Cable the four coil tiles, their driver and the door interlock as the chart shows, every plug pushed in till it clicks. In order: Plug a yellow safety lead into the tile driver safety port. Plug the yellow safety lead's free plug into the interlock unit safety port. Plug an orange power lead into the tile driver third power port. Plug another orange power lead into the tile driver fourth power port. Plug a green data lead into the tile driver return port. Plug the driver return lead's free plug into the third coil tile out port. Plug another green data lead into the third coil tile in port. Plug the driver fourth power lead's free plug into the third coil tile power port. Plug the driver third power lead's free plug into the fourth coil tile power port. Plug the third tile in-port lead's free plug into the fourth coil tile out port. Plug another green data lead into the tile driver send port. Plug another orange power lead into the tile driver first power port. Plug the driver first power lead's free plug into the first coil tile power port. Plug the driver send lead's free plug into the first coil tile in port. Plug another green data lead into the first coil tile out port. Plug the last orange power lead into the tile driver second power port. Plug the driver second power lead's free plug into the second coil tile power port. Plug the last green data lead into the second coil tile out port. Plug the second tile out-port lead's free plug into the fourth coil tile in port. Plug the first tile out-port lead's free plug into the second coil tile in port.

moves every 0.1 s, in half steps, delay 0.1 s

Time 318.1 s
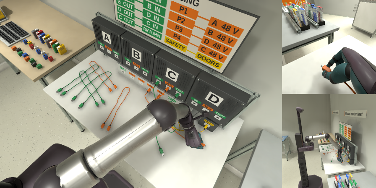C555 R587722324557582498497500400003t519535625i515561626m507545563r490543556l478542551e516615311

B499477500
B499462500
B498450500
Rt499510497i501492497 B498444500
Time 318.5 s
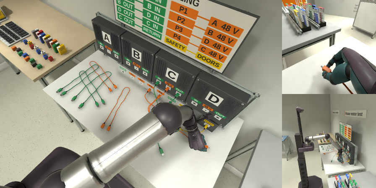C555 R595722317557582498497500400004t518533625i516559625m507545563r490543556l478542551e528615302

B498444500
B499451500
Rt500512497i501491498 B499462500
Rt501514496i502489497 B499476500
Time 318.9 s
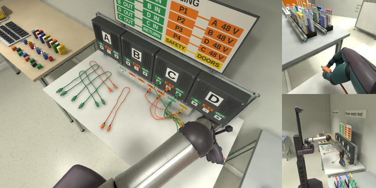C555 R613723303557582498497500400004t517533625i516559625m507545563r490543556l478542551e544615290

Rt501517495i502486496
Rt501519493i503484494
Rt501521492i503483493
Rt501522492i503481492
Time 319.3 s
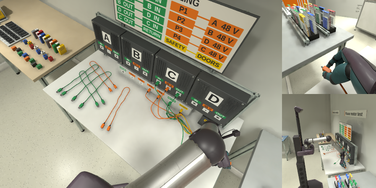C555 R616722301557582498497500400003t517533625i516559625m507545563r490543556l478542551e546615288

Rt501521492
hold
hold
hold
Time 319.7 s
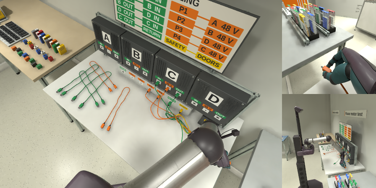C555 R616722301557582498497500400003t518534624i516559625m507545563r490543556l478542551e546615288

R499498498
hold
hold
hold
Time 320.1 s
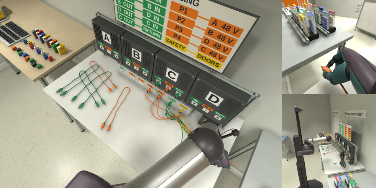C555 R616722301557582498497500400003t518534624i516559625m507545563r490543556l478542551e546615288

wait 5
R495496503500496500500
R488490513500490500500t501525490i504477490
R471476531500476500500t501526490
R453464549500464500500t501522491i504479491
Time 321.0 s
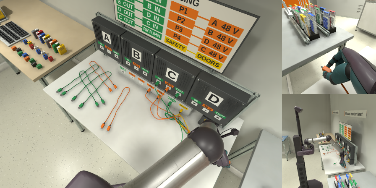C555 R614721302557582501502500400002t517534624i519559626m507545563r490543556l478542551e545612289

R444456561501456498500t500515495i499486494m500501499
R441456563501454498500t503511497i497488496
R443458563500454500500t505510497i496488495
R444458561500456500500i500488496
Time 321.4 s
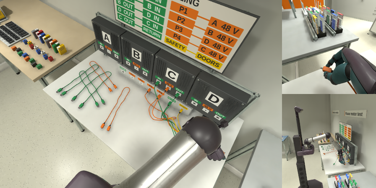C555 R605715313556582515526500403003t515534624i516559626m507546562r490543556l478542551e539601292

R444458561500456500500
R444456561502456501500
R446456562502456501500
R446456562502456501500
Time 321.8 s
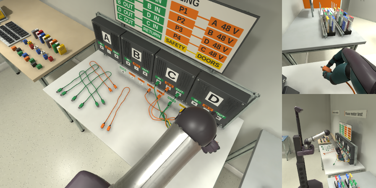C555 R597708323551582528548500412004t517534624i516559626m507546562r490543556l478542551e532592293

R446458562501456498500
R446458562501456498500
R446458562501456498500
R448458560502456501500
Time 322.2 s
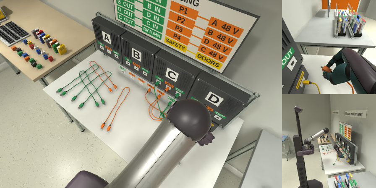C555 R588701334543581539568500426004t517534624i516559626m507546562r490543556l478542551e526585294

R455462560502460501500
R467468559502464501500
R487478563500472500500
R507490566500480500500
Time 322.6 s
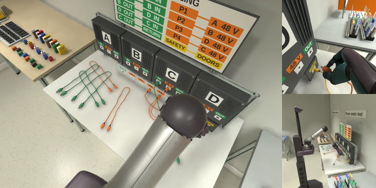C555 R582696344534581548581500442004t517534624i516559626m507546562r490543556l478542551e523580293

R521498560
R526504549
R521502531
hold
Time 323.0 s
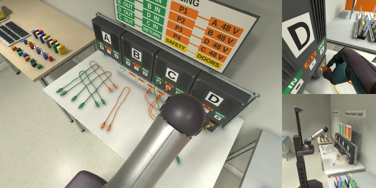C555 R585696353532581549584500445004t517534624i516559626m507546562r490543556l478542551e524583295

hold
hold
hold
hold
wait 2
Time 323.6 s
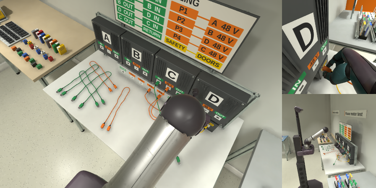C555 R585696354532581549584500446004t517534624i516559626m507546562r490543556l478542551e524584296

hold
hold
hold
Rt500511497m500500501
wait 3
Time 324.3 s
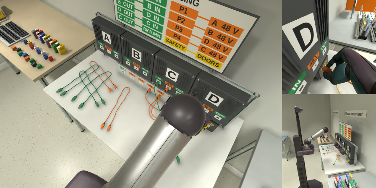C555 R585696354532581549584500446004t516534624i516559626m507546563r490543556l478542551e524584296

R501500498500498500500
R505498504498494501500
R511498507495490503500t502512497
R515496512495486503500
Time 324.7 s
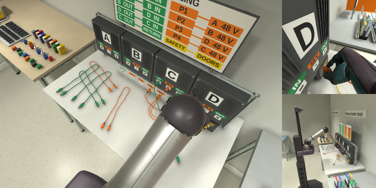C555 R586696354530582549585500448004t516534625i516559626m507546563r490543556l478542551e524584295

R517496513495486505500
R513496512495490503500
R510496509
R508498508
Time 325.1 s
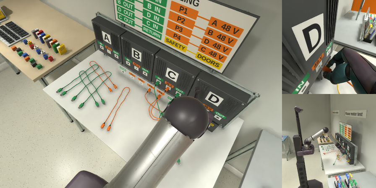C555 R588696357526584548588500453004t516534625i516559626m507546563r490543556l478542551e526585294

R508498508
R507498506
hold
Rt503513495i502487495
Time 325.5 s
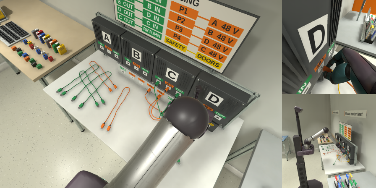C555 R589696358526584548588500453004t515534625i516559626m507546563r490543556l478542551e526585295

Rt504516494i503484494
Rt504518493i503482493
Rt505520493i504480492
Rt505526490i505475489
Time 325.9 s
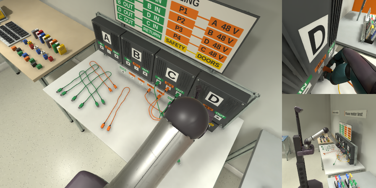C555 R589696358526584548588500453003t516535624i516559625m507546563r490543556l478542551e526585295

R500500500t505529487i505471486
Rt505529487i505470485
R499500502
R502500507
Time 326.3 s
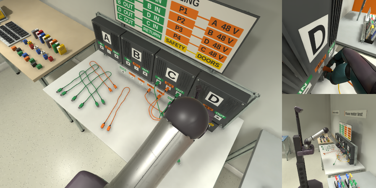C555 R589696358526584548588500453002t516535624i516559625m507546563r490543556l478542551e526586295

R503500511
R506500516
R507500519
R507498521
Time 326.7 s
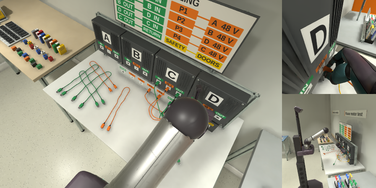C555 R590696359526584548588500453002t515536624i516559625m507546563r490543556l478542551e527587295

R507498521
R503500518
R504498516
hold
